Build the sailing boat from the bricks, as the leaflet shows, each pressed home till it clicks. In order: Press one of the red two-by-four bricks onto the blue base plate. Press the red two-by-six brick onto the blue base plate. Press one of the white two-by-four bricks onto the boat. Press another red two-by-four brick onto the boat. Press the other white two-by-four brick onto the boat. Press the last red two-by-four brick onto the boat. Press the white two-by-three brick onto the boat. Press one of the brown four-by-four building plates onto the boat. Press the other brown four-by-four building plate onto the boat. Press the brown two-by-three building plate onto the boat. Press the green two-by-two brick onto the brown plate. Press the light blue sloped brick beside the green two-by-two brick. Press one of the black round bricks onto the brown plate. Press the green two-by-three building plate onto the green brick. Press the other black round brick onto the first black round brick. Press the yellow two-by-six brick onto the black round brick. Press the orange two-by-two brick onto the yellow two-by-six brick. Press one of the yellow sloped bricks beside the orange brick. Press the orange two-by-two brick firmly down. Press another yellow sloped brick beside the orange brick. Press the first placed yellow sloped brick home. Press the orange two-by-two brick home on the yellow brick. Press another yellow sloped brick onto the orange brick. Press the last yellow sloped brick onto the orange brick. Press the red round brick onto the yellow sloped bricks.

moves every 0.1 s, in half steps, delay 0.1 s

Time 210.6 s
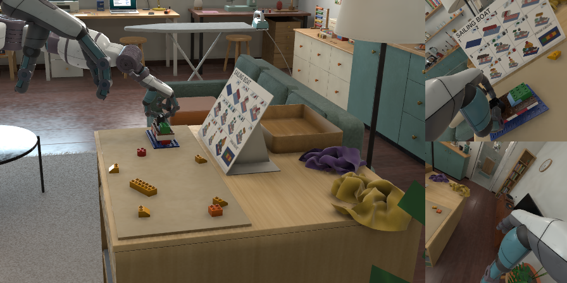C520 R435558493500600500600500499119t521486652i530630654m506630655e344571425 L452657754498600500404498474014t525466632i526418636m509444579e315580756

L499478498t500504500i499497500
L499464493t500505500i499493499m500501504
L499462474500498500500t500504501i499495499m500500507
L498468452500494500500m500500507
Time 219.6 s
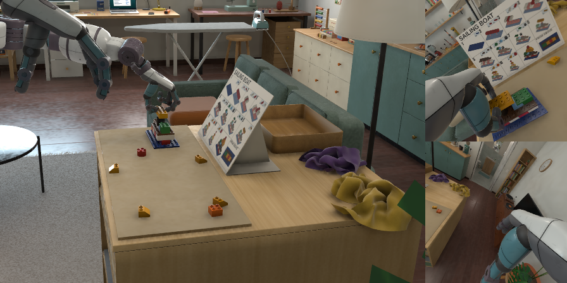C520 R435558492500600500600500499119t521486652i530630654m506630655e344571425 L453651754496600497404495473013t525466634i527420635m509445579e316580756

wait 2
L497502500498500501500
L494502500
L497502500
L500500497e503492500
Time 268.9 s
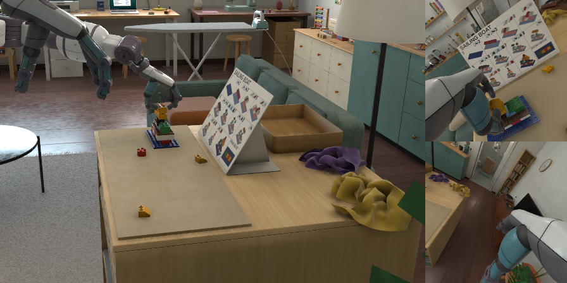C520 R435558493500600500600500499119t521486652i530630654m506630655e344571425 L455646746501600499404501473013t524466633i526419636m509446592e315578756

Lt500504500i501506500
Lt501500498i501506497m500500499
Lt501494495i502511494m500500496
Lt501486494i502512493
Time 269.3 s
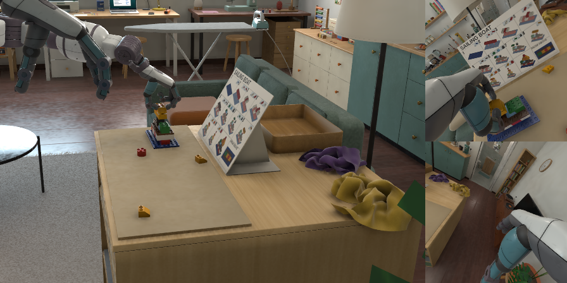C520 R435558493500600500600500499119t521486652i530630654m506630655e344571425 L455646746501600499404501473013t524467633i526421636m509446591e315578756

Li502513493m500500496
Lt501485494i503517492m500500496
Lm500500496
Lm500500496
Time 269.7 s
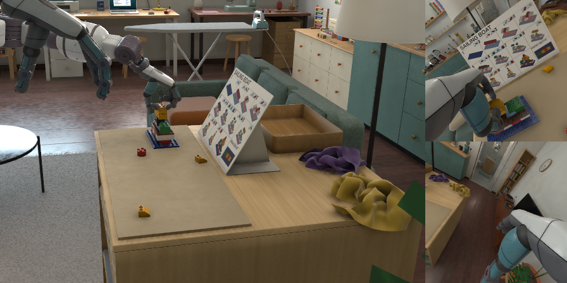C520 R435558493500600500600500499119t521486652i530630654m506630655e344571425 L455646746501600499404501473013t524467634i527421636m509446585e315578756

L500502500
Lm500500496
hold
hold
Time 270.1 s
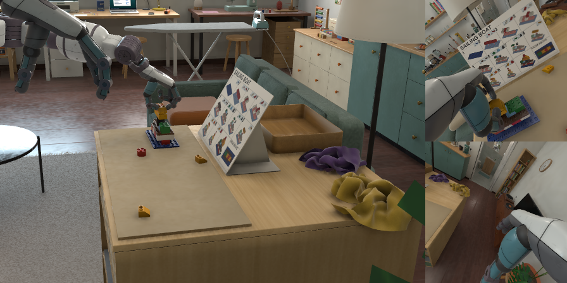C520 R435558493500600500600500499119t521486652i530630654m506630655e344571425 L455646746501600499404501473013t524467634i527421636m509446581e315578756

L498504501m500499498
L500506503
L498508504
L500510506
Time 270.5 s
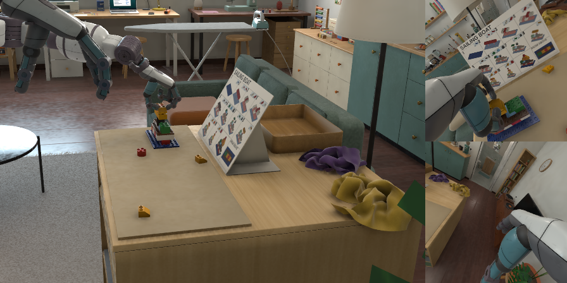C520 R434558492500600500600500499119t521486652i530630654m506630655e344571425 L455646746501600499404501473013t525467634i527421636m509445579e315578756

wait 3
L498508504
hold
hold
L498512507
L498514507
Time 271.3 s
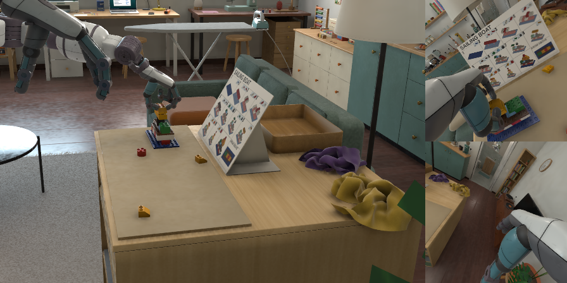C520 R435558492500600500600500499119t521486652i530630654m506630655e344571425 L455646746501600499404501473013t525467634i527421636m509445579e315578756

L497518508
L498520510
L498520510
hold
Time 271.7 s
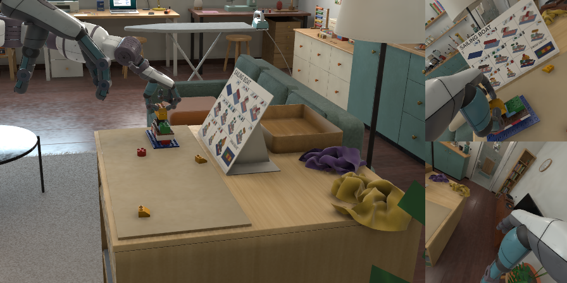C520 R434558492500600500600500499119t521486652i530630654m506630655e344571425 L455647746501600499404501473013t525467634i527421636m509445579e315578756

L498512507
L498510504
hold
L498508504
